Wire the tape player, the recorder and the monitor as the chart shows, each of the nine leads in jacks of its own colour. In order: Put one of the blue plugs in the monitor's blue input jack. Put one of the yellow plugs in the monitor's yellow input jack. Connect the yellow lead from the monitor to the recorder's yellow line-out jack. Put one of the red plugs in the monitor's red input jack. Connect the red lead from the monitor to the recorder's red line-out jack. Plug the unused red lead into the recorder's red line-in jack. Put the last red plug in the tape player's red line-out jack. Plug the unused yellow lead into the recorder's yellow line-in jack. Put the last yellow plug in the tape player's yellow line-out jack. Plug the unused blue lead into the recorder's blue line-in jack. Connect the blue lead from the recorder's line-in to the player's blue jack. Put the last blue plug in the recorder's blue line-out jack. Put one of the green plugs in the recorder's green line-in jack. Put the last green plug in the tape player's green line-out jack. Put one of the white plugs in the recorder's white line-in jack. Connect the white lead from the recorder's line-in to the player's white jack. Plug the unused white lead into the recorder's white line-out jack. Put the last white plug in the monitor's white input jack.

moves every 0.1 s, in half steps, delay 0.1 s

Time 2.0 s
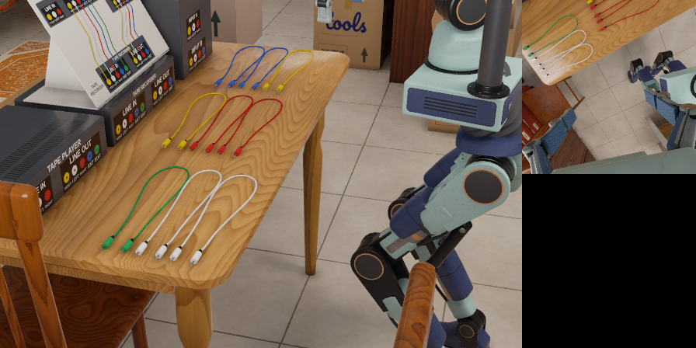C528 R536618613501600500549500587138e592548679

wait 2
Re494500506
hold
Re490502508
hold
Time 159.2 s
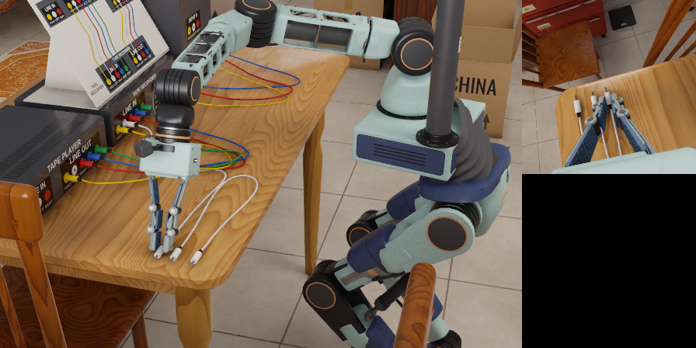C528 R453706553488591459404500528011e494637662

hold
hold
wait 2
R503480501502502499500
R500452504502508499500e505476502
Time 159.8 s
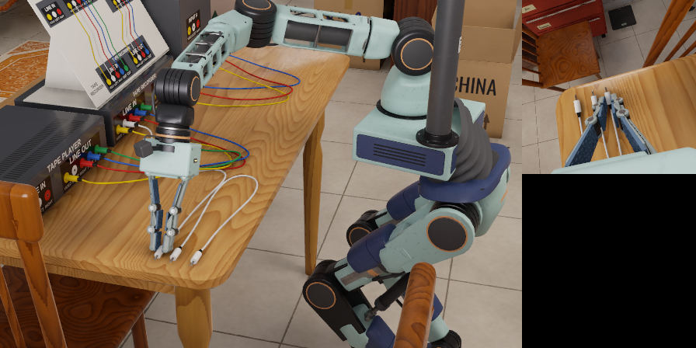C528 R453706553488591460404500528011e494637662

R493424520500522500500
R482418542500538500500
R471438571500550500500
R462464592500560500500e519448558
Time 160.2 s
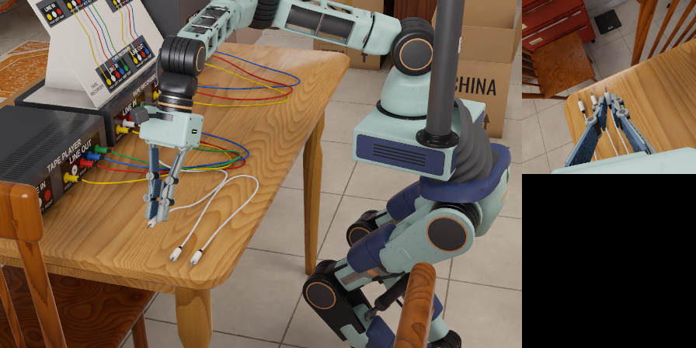C528 R450689562478591464415500552011e497624668

R457486600499564498500
R458496597499566498500
R459502591500564500500
R459504591503564501500e518470515
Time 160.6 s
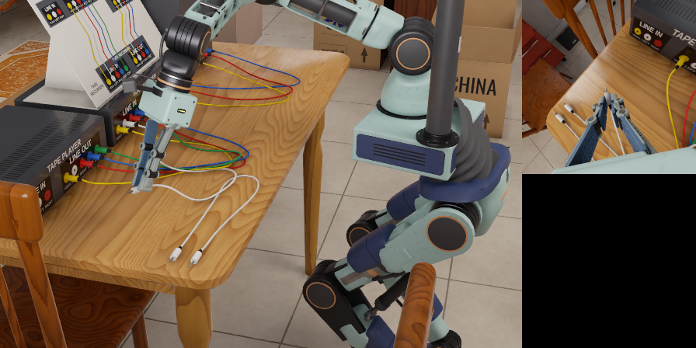C528 R441688583464591478449501586011e502615678

R456504593502566499500e512480509
R452506591500566500500e508486502
R439514589501566502500e500498491
R428524581500562500500
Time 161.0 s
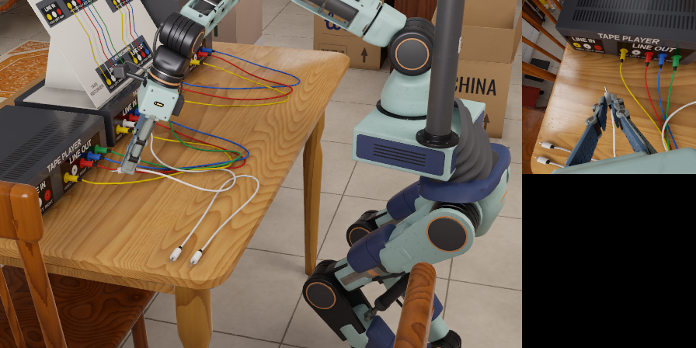C528 R430690603458591498496500600011e503612679

R427534561500552500500
R430538543501540502500
R443534525503526501500
R458524512501512502500
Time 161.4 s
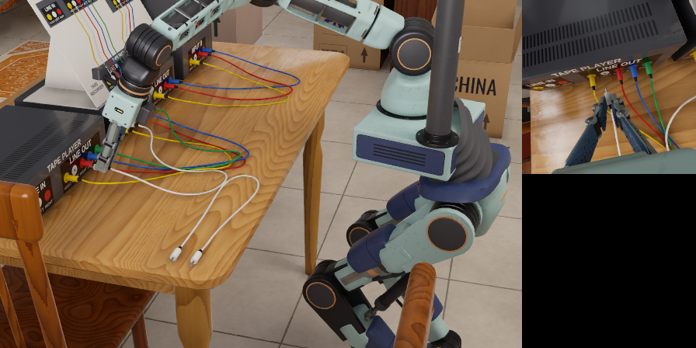C528 R415697614460591511527500596011e499619671

R475514505501504502500e491522489
R489504501e495514498
R496500500
R498500501
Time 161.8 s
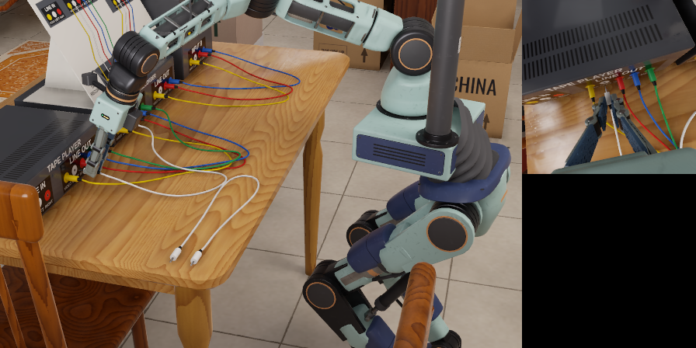C528 R411698614460591512528500596011e498622669

hold
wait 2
R494502501
R489502501500502500500
R488502502
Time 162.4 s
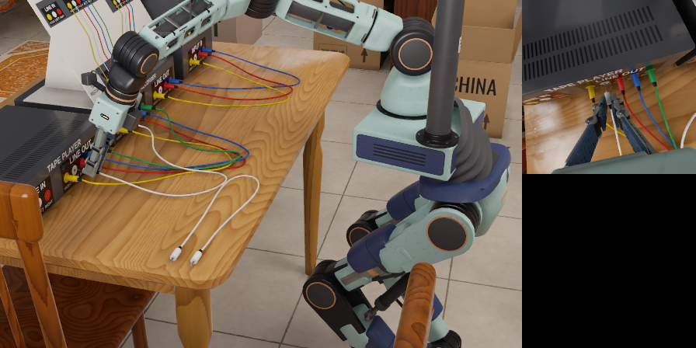C528 R410699615460591512528500596011e498623669

R489500501
R490500503498500501500
R490498503
R492498502
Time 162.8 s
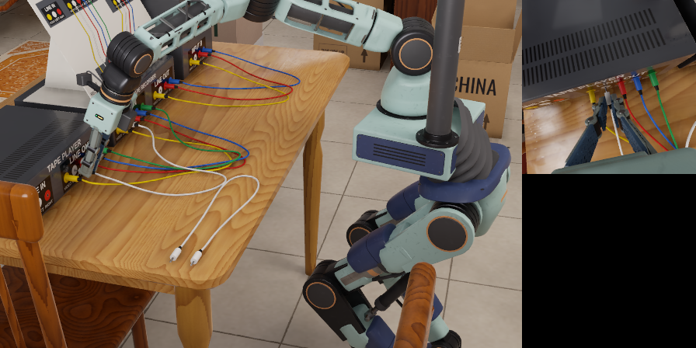C528 R408699615460591512529500596011e497624668

hold
hold
R488500502
R481500506
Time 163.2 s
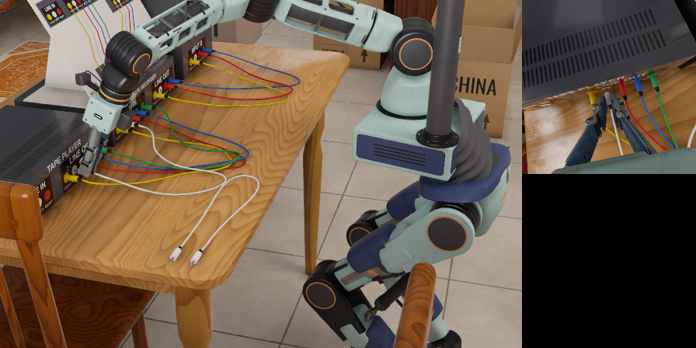C528 R408699615460591512529500596011e497625668

R477500508
R477500508
R479500507
hold
